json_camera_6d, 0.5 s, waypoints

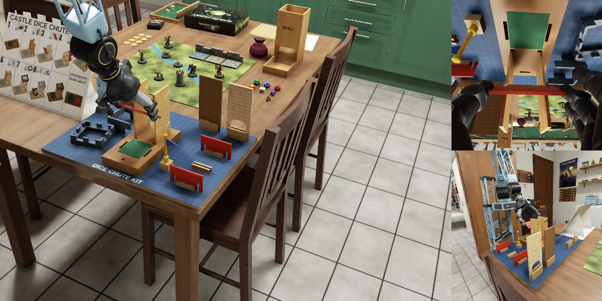R -262 -121 1343, 17 44 88, -90 -30 32, 98, tips 0 -61 175, 30 74 178, 0 60 180, -30 74 178. Base. Camera 855, 5 -82 -57
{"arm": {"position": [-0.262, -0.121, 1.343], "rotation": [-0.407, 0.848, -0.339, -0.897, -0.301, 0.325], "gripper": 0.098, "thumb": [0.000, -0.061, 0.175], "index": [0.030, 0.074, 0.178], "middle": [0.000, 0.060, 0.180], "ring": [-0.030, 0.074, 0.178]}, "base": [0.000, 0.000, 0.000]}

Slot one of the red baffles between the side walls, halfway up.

{"arm": {"position": [-0.259, -0.119, 1.352], "rotation": [-0.400, 0.854, -0.333, -0.900, -0.297, 0.318], "gripper": 0.083, "thumb": [0.000, -0.044, 0.175], "index": [0.030, 0.074, 0.178], "middle": [0.000, 0.038, 0.179], "ring": [-0.030, 0.074, 0.178]}, "base": [0.000, 0.000, 0.000]}
